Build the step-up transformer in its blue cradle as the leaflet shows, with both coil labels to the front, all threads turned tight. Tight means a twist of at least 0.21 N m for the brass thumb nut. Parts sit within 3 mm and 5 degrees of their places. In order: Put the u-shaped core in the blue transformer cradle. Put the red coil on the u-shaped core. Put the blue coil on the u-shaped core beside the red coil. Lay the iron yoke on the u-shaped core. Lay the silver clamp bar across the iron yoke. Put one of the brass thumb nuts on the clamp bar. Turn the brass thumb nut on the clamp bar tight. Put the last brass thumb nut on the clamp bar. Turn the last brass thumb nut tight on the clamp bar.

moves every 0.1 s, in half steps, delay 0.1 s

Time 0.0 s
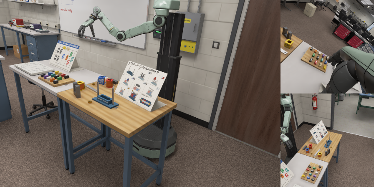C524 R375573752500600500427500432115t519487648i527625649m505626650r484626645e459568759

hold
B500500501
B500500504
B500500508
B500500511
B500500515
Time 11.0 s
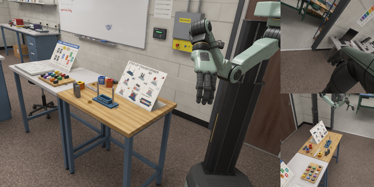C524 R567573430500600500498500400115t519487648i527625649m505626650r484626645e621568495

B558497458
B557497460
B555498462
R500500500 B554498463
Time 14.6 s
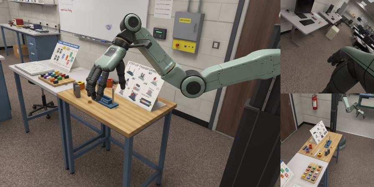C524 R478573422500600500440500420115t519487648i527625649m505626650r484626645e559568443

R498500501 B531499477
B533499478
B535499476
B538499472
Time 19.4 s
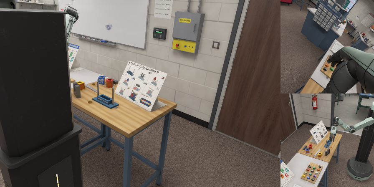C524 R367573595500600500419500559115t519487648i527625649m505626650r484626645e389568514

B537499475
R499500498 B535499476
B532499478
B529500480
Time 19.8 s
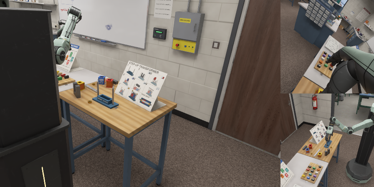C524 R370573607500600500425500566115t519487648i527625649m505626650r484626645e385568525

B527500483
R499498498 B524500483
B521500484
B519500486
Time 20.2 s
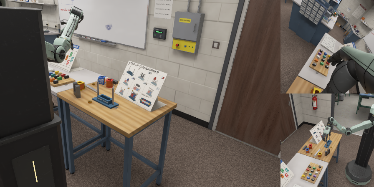C524 R372573616500600500429500570115t519487648i527625649m505626650r484626645e382568533

B516500487
B513500489
B510500491
B507500493
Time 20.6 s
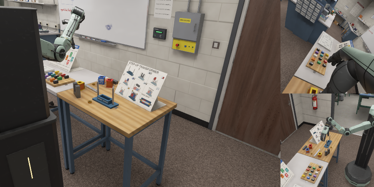C524 R374573622500600500431500573115t519487648i527625649m505626650r484626645e381568538

B504500495
hold
hold
hold
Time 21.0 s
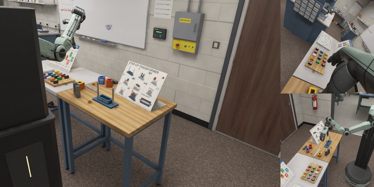C524 R375573623500600500432500574115t519487648i527625649m505626650r484626645e381568539

hold
hold
hold
hold
Ri501500500r500490501
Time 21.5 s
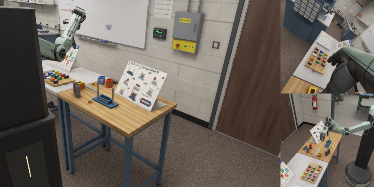C524 R375573623500600500432500574115t519487648i527625649m505626650r484626645e381568539

Ri502500500m502500500r500456495
Ri503500500r502427464
Rm503500500r503439441
Rr503470447
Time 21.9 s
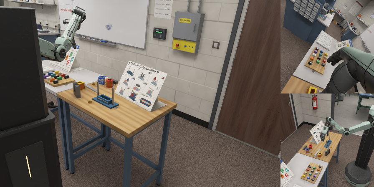C524 R375573623500600500432500574115t519487648i529625649m507626650r484577637e381568539

Rm501500500
Rr500499492
Rr500501494
R501510498t500503501i500494501m500497500
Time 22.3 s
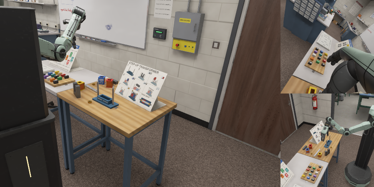C524 R375573623500600500432500574115t519487647i530625649m508626650r487548584e381568539

R505528494500502500500t500505501m500495500
R508548491499504498500m500495500
R509564489498506499500t500504500m500496500
R511576488498508499500t500506501i500497500r500500499
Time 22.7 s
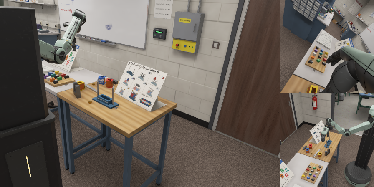C524 R376579622501600500434500575109t520492649i530619650m508621650r487549580e381573537

R512586486498508499500t500501500i501500500r500499500
R514592483498506499500i500501500
R514594483499508498500r500500501
R514594485499508496500
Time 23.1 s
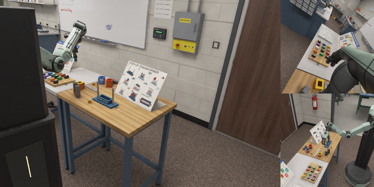C524 R379598619501600498438503578105t520494649i531619650m508619650r487548580e380584529

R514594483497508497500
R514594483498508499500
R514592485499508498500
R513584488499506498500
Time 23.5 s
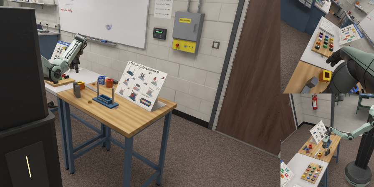C524 R382619615502600496443505582106t520494649i530619650m508619650r487548580e378595521

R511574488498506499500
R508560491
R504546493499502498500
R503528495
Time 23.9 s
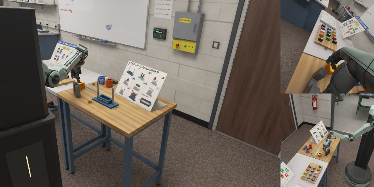C524 R385636613503600494447507584106t520494649i530619650m508619650r487548580e377600515

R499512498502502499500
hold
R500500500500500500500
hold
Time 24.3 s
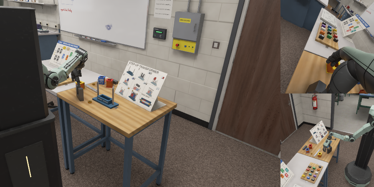C524 R385640612504600494448507585106t520494649i530619650m508619650r487548580e377602513

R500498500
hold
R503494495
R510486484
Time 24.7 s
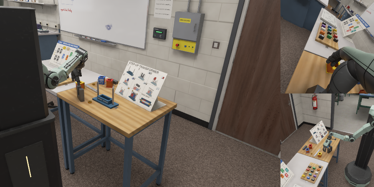C524 R385640612503600494448507585106t520494649i530619650m508619650r487548580e377602513

R521484473
R530490461
R532498455
R532502455
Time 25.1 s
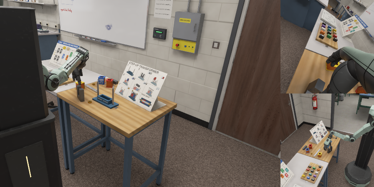C524 R390637606504600494448507585106t520494649i530619650m508619650r487548580e379604510

R528506462
R521512473
R512512484
hold
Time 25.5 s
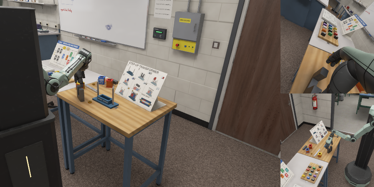C524 R396638598503600495448506585106t520494649i530619650m508619650r487548580e380607504

hold
hold
hold
R502510499
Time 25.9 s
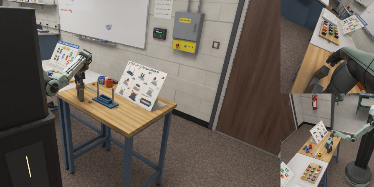C524 R396639597503600494448507585106t520494649i530619650m508619650r487548580e381608504

R502520499
R500526500
R500528500
R500528500
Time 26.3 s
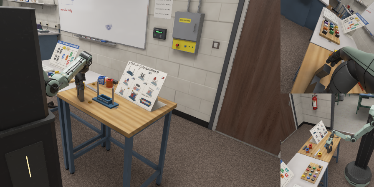C524 R397643597503600494448507585106t520494649i530619650m508619650r487548580e380608503

R500522500
R500516500
R499514498
hold
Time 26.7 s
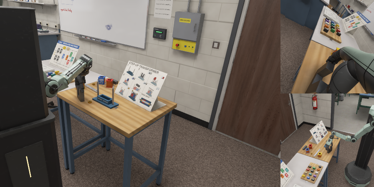C524 R397648597503600494448507585106t520494649i530619650m508619650r487548580e380609502

hold
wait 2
Rt500502500i500499500m500498500
Rt500505500i500496500m500495500
Rt500505500m500495500
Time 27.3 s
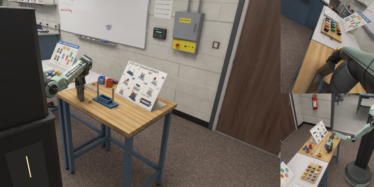C524 R397649597503600494448507585104t520495649i530618650m508618650r487548580e380609502

Rt500505500i500496500m500495500
Rt500501500i500501500m500499500
Rt500512501i500496501m500494500r500500498
Rt500524501i500490501m500489500r500500496
Rt501532500i499485501m500484499
Rr500500496
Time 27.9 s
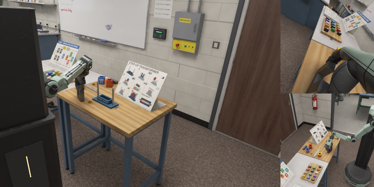C524 R397649597503600494448507585096t520500649i530615650m508615650r487549578e380609502

Rt501532499i499485501m499483499r500500497
Rr500500497
Rr500500497
R499498502
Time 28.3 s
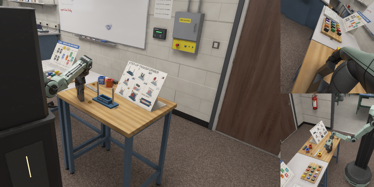C524 R397649597503600494448507585094t520501649i530614650m508614650r487549574e380609502

R496496507495500497500t501531499m500483499r500501497
R493492512489500493500
R491488517484500490500r500501497
R486486521479500488500
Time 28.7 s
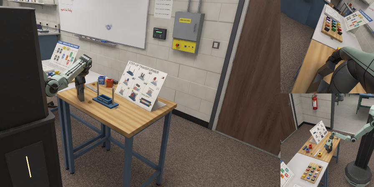C524 R396648598506599491448511585094t520500649i530614650m508614650r487549570e379608504

R485486526476500484500r500501498
R484484528474500485500
R483480526476500484500r500502499
R486476521481500487500
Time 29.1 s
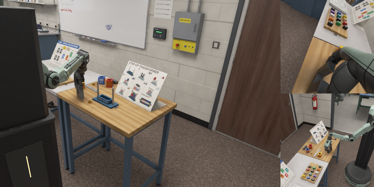C524 R394647602515595474450530581094t520501649i530614650m508614650r487550568e378600515

R493464512489500493500
R501450504
R511434501
R518416503
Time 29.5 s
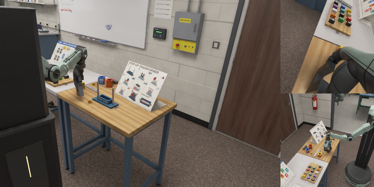C524 R393642605521592466452540578094t520502649i530616650m508616650r487552567e376594522

R531404507499502498500
R544404507
R557408508498502501500
R567408507498504501500
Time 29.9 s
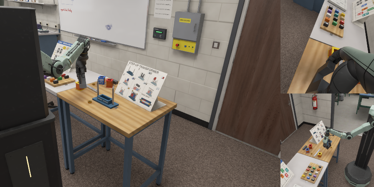C524 R399625606521592466453540578094t520502649i530616650m508616650r487552567e381587527

R571410507
R575416504499504498500
R577420499499506498500
R581428492499504498500
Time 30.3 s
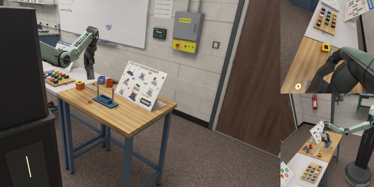C524 R416607608520592465455540580094t520502649i530616650m508616650r487552567e391574533

R582442475499504498500
R581464458499506498500
R566510455499506498500
R545556461
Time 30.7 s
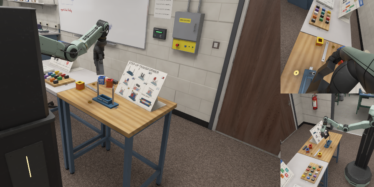C524 R434597604518592464458540581094t520502649i530616650m508616650r487552567e402565532

R521586475498502499500
R509590489
R503582495
R501568496
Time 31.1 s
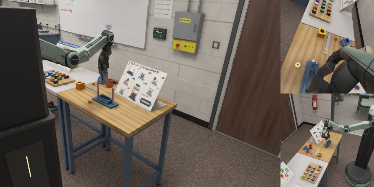C524 R442616598518591463460541582094t520502649i530616650m508616650r487552567e404573526

R498552494
R497536497
R496514499
R496496501
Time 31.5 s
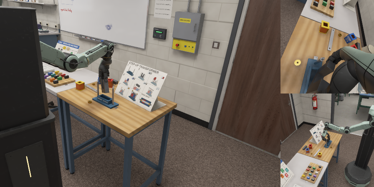C524 R443631597518591463460541582094t520502649i530616650m508616650r487552567e403578524

hold
hold
hold
R497488497500500500500
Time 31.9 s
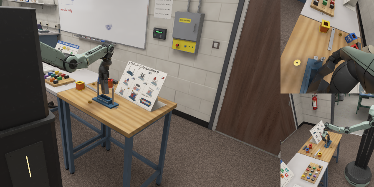C524 R442632597518591464460541582094t520502649i530616650m508616650r487552567e403578523

R497488497
R500490492501500502500
R501490489503502503500
R501490489
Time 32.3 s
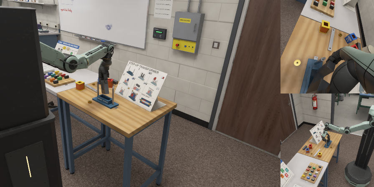C524 R442632597517592464459540582094t520502649i530616650m508616650r487552567e403579523

R500492487506500505500
R503498482512500507500
R507500477517498507500
R509500474520494511500
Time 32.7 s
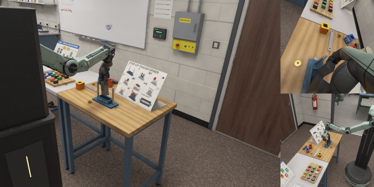C524 R443633594513594470459533585094t520502649i530616650m508616650r487552567e404583518

R509498474522490512500
R507498477523482514500
R507494481521476514500
R508494485516474510500
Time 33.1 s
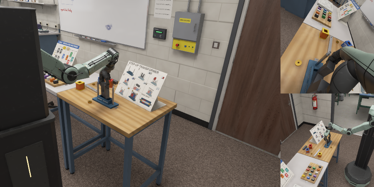C524 R445636590506599488449514585094t520502649i530616650m508616650r487552567e406590509

R505494488511476507500
R500490494506482505500
R499488498501488502500
hold
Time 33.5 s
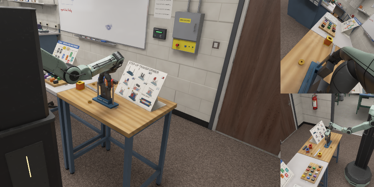C524 R446637588501600498434503575094t520502649i530615650m508615650r487552567e411588508

hold
hold
hold
R499488496498494501500
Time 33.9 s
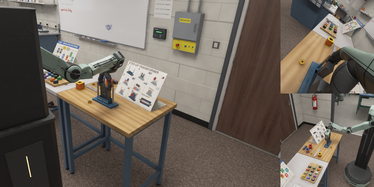C524 R446636589501600497432503574094t520502649i530615650m508615650r487552567e411587509

R499488496494488502500
R499488498494486502500
R499488498494488502500
R498488499494490502500
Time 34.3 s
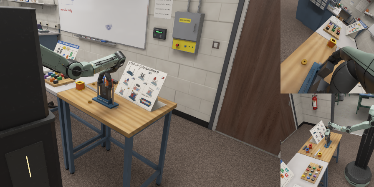C524 R446636588500600494427504568094t520502649i530615650m508615650r487552567e413582512

hold
R497492497
R499498496
R499502498
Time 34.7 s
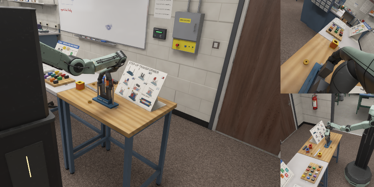C524 R446636588499600492424505565094t520502649i530615650m508615650r487552567e415579514

R499506498
R498510501498498499500
R499490502498500499500t501531499m500484499
hold
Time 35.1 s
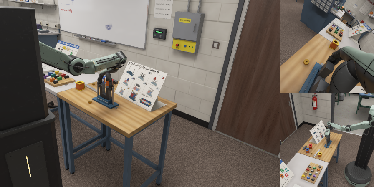C524 R446637588499600493424504564094t521501649i530614650m508614649r487552567e415578514

hold
hold
hold
hold
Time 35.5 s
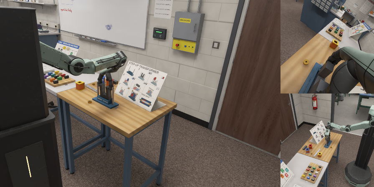C524 R446636588499600492424504565094t520501649i530614650m508614650r487552567e415578514

hold
R498492501498498501500
R498492501497498503500
R499492502497498505500
